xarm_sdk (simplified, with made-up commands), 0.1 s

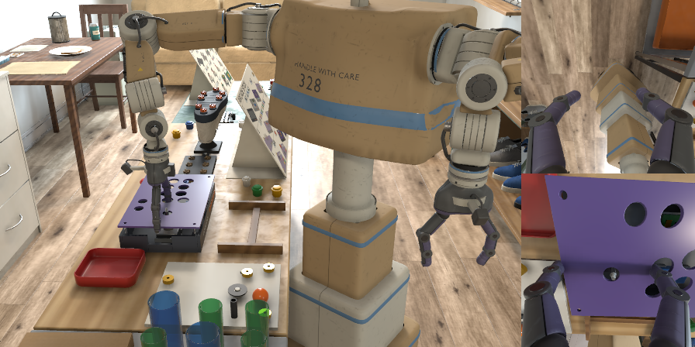R 328 -345 83, -1 1 -100, -79 -61 0, 116, tips 0 -68 147, 0 64 148. L 262 362 212, 0 0 -100, 67 -75 0, 78, tips 0 48 146, 0 -47 147. Base. Camera 1067 628 749, -68 -60 -43, -65 76 -2
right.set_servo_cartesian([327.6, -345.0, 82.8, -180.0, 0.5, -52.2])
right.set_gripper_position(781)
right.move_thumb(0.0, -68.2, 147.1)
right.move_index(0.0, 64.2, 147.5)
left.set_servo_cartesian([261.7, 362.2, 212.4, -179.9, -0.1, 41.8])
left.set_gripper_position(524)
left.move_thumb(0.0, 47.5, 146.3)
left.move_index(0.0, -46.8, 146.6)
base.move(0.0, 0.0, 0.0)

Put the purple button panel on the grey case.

right.set_servo_cartesian([327.0, -346.3, 80.5, -180.6, 1.0, -52.2])
right.set_gripper_position(681)
right.move_thumb(0.0, -30.8, 150.3)
right.move_index(0.0, 5.2, 141.5)
left.set_servo_cartesian([261.6, 362.1, 212.5, -180.0, -0.1, 41.8])
left.set_gripper_position(526)
left.move_thumb(0.0, 47.6, 146.0)
left.move_index(0.0, -47.6, 146.6)
